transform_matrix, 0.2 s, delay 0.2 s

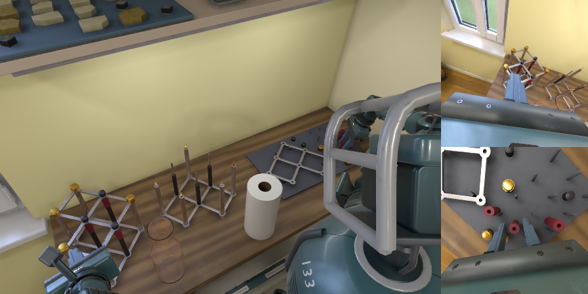R 181 -728 47, 26 13 -96, 44 -90 0, 34. L 537 205 317, 82 -30 -49, -34 -94 1, 0. Base. Camera 123 308 906, 38 -62 -69, -85 -52 -1
right matrix: 0.857 0.443 0.261 0.181 0.425 -0.896 0.128 -0.728 0.291 0.001 -0.957 0.047; gripper: 0.034
left matrix: 0.465 -0.341 0.817 0.537 -0.163 -0.940 -0.299 0.205 0.870 0.006 -0.492 0.317; gripper: 0.000
base: 0.000 0.000 0.000

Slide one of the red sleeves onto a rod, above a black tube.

right matrix: 0.858 0.443 0.261 0.181 0.424 -0.896 0.128 -0.728 0.291 0.001 -0.957 0.047; gripper: 0.010
